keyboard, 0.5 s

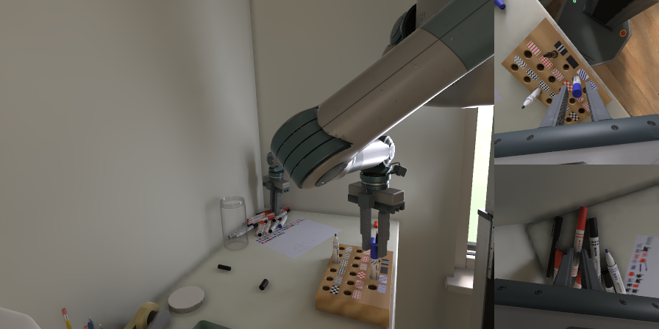R 90 514 1320, -7 99 9, 62 12 -78, 14. L 299 398 716, 0 100 0, 52 0 -85, 35. Base. Camera 530, -2 21 98, 100 8 0

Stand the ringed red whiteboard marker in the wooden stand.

R> a5 r23 s12 q2 j1 x6 L> a3 r23 w1 q2
